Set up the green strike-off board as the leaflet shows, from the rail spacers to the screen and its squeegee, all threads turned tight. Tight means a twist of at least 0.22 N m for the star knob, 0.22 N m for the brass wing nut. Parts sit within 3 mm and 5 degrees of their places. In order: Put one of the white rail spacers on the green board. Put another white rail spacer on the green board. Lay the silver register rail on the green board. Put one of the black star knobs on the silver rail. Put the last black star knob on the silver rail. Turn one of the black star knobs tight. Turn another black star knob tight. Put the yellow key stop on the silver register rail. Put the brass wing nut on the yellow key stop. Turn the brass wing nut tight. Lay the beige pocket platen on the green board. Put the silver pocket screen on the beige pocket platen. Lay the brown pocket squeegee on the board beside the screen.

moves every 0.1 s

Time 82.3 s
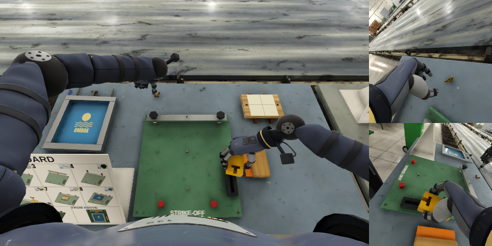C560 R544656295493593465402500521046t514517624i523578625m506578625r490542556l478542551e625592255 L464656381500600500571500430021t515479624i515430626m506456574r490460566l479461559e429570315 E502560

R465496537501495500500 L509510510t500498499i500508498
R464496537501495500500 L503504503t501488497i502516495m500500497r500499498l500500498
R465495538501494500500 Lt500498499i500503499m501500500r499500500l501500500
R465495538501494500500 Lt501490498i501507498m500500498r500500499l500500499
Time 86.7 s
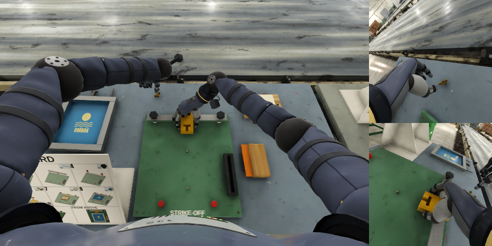C560 R504667339500594467400499500046t515517624i524578625m506578625r490543556l478542551e571602295 L466659385500600500571500430012t515472625i515434625m506456574r490460566l478461559e434573315 E502560

hold
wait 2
Rt502520496i499489498m500490498 L500506500
Rt500503500i500498500m500498500 L500513500500501500500
Rt500499500i500501500m500501500 L500521500500502500500
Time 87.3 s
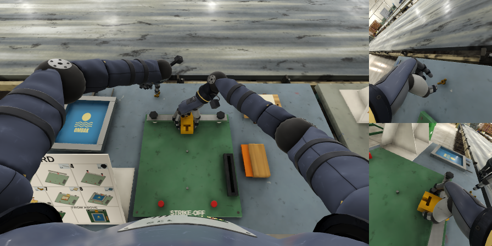C560 R504667339500594467400499500046t515517624i524578625m506578625r490543556l478542551e571602295 L466661384500600500571500430012t515472625i515434625m506456574r490460566l479461559e435575315 E502560

Rt500498500i500503500m500503500 L500525500500502499500
Rt500497500i500504500m500504500 L500521499
Rt500493500i500506500m500506500r500499501l500499501 L500513500
Rt500494500i500504500m500504500r500499502 L500506500
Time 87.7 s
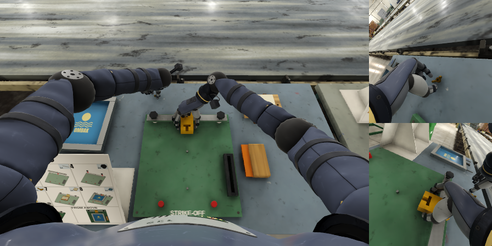C560 R504667339500594467400500500055t515512624i524583625m506583626r490543556l478542551e571602295 L466671384500600500569500428012t515472625i515434625m506456574r490460566l479461559e439581313 E502560

Rt500497500i500501500m500501500r500499505l501498505
Ri500498500r500499505l500499503 L500500500
Rt500501500r500499509l501498506 Lt500494500i500504500
R500501500i500499500m500499500r500499508 Lt500493500
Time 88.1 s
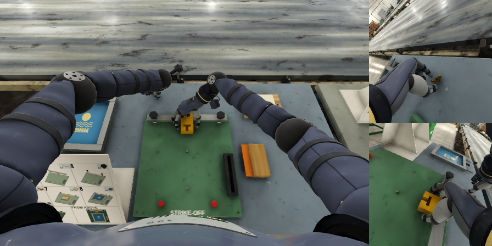C560 R504667339500594467400500500060t515509624i524584625m506584626r490541560l478540555e571602295 L466671384500600500569500428012t515472625i515434625m506456574r490460566l479461559e439581313 E502560

Rr500500508l501499504 Li500505500
Rr499500506 Lt500494500i500505500
Lt500495500i501505500
Lt500495500i501505500
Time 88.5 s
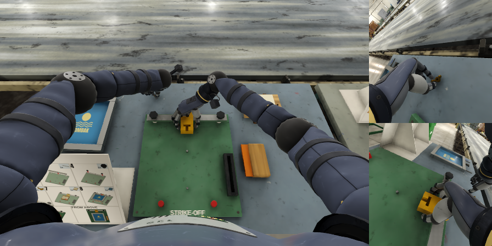C560 R504666340499595468400499500059t515510624i524583625m506584626r490540567l479539559e571602296 L466671385500600500569500428000t515463625i516441626m506456574r490460566l479461559e439581313 E502560

Lt500495500i501505500
Lt500495500i500505500
R500502499r500501503 Li500505500
R500497499e503497502 Lt500495498i500504498
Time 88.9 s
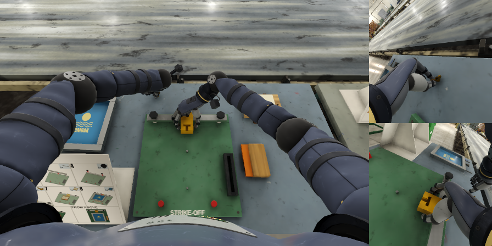C560 R504666339499595468400499500059t515510624i524583625m506584626r490540567l479539559e571602296 L466671385500600500569500428000t515460625i516444626m506456574r490460566l479461559e439581313 E502560

R500491499e506495503 Lt501491496i502508496m500500498r500500498l500500498
R500480500r501500500 Lt501487495i502512495m500500497r500500497l501500497
R501474500r500500498 Li502511496m500500497
R501481500r500500498 Lm500500497r500500497l501499497
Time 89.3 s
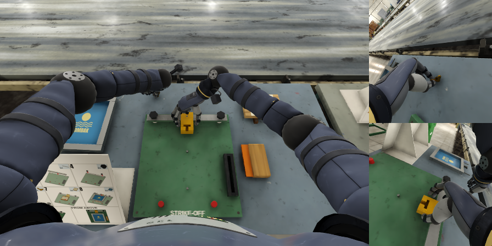C560 R504658339500594467400500500059t515510624i524583625m506584626r490540569l479539559e575599296 L466671384500600500569500428000t515458624i516445626m506456571r490460563l479461557e439581313 E502560

Rr500500498 Lm500500497r500500497
Rr500500498 Lm500500497l500500498
Lt502489496m500500497r500500497l500500498
hold
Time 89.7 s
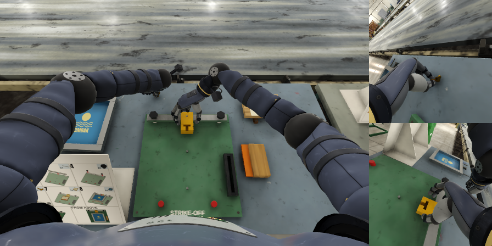C560 R505657339500594467400500500059t515510624i524583625m506584626r490540567l479539559e576599297 L466671384500600500569500428000t515458624i516445626m506456568r490460560l479460554e439581313 E502560

Lm500500497r500499497l500499498
hold
hold
Li502512495m500499498r499499499l500499499
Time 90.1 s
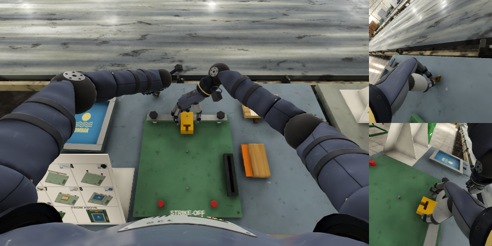C560 R504657339500594467400500500059t515510624i524583625m506584626r490540566l479539559e575599297 L466671384500600500569500428000t515458624i516445626m506456565r490459558l479459552e439581313 E502560

hold
L500499500500498501500
L500498499501495502500i501511496m500500499r500499499l500499499
L501497499502492502500
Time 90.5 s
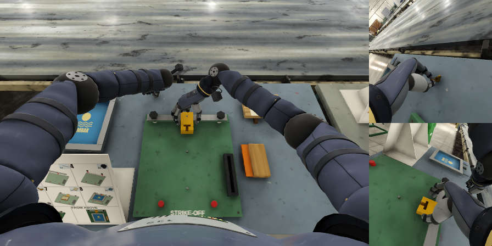C560 R505657339500594467400500500059t515510624i524583625m506584626r490540566l479539559e575599297 L466671384499600501573502432000t515458624i516445625m506455563r490458557l478458551e440581313 E502560

L501495500502491502500
L501490500502492502500
L501486500501495501500e501490504
L500486500
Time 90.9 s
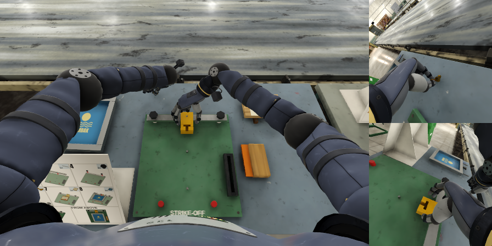C560 R504657339500594467400500500059t515510624i524583625m506584626r490540566l479539559e575599297 L466666385497600503579505439000t515458624i516445625m506455563r490458556l478458551e443580313 E502560

L499489499500499500500
L500493499
hold
L500500500
hold
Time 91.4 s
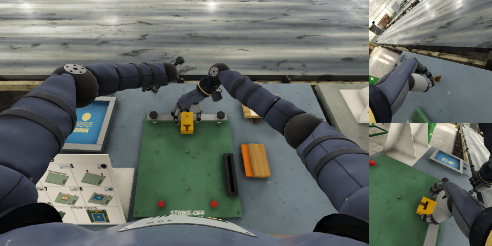C560 R504657339500594467400500500059t515510624i524583625m506584626r490540566l479539559e575599297 L466664384497600503580505440000t515458624i516445625m506455563r490458556l478458551e441578314 E502560

hold
Rt500498501i499503501m500495498
Rt500491501i497511501m499481489
Rt500484500i494514500m499463468
Rt500482498i494518497m500467460
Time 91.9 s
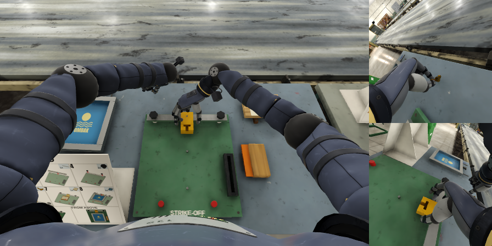C560 R505657339500594467400500500061t515501625i521593626m505563613r490540566l479539559e575599297 L466664384497600503580505440000t515458624i516445625m506455563r490458556l478458551e441578314 E502560

Rt500486498i494512497m501481462
hold
hold
Rm500500497
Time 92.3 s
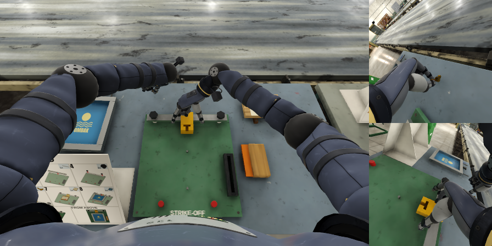C560 R505657339500594467400500500072t515488623i515605624m506544576r490540566l479539559e575599297 L466664384497600503580505440000t515458624i516445625m506455563r490458556l478458551e441578314 E502560

hold
hold
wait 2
R505497500501501500500t500510502i500489502 L504495496501502501500
R512493500503502500500t500517502i500482502 L510490491501504501500
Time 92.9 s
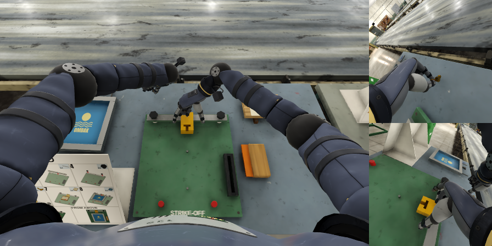C560 R506656339499595468400500501064t515492624i515599625m506544575r490540566l479539559e577599296 L468663383496600504578506438000t515458624i516445625m506455563r490458556l478458551e441577314 E502560

R525490501505504500500t500516501i500483501 L518485483501507501500
R537488502507506500500t500511500i500488500 L525482474500510501500
R544487502509507499500t500509500i500488500 L526481469499511499500e486484503
R545486502509507499500t500513500i500487500 L525482468498511498500e488483503
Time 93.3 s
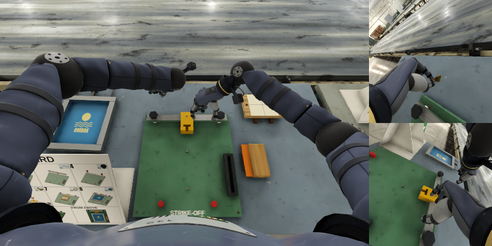C560 R520652340498597478400500509042t515507625i515583625m506544575r490540566l479539559e592598290 L476656373496600505570506429000t515458624i516445625m506455563r490458556l478458551e435571316 E502560

R544486503508507499500t500512500i500488500 L524482468500510500500
R543485504509507499500t500510500i500488500 L527483468502510502500
R544484503509507499500t500509500i500488500e536486478 L531489468502510502500
R544485502508507498500t500509500i500489500e533484478 L534496468501511501500
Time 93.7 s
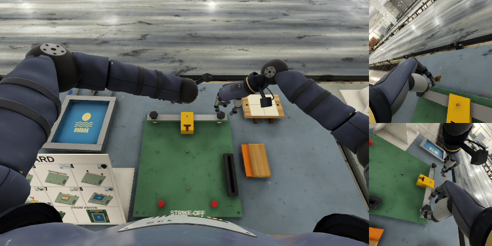C560 R542644343498600493402500521018t515522625i515566626m506544574r490540566l479539559e610593280 L491649358496600508556509418000t515458624i516445625m506455563r490458556l478458551e436567317 E502560

R537490502507506498500t500511500i500494500 L534505470499511500500
R527496502505504499500t500502499 L529513474497509499500
R514500502503502499500t500506498i501493498m500500499r500500498l500500499 L518514483497506499500
R504500501t500502500i500499500m500499500r500500499l500500501 L508511492498503499500e506505499
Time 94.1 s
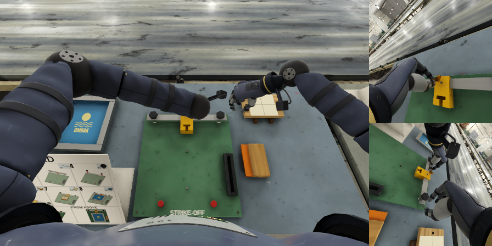C560 R552642344500600500403500526007t515529624i516559625m506544574r490540566l479539559e617590274 L501654348497600505546506411000t515458624i516445625m506455563r490458556l478458551e442571317 E502560

Rt501505499i501496499m500500499l500501500 L502506498e503500500
Rt501507498i501494498m500500497r500500498l500501498
Rt500502500i500502500m500501500r500500501l501500500
Ri500501500m500500501r500500501l500500501
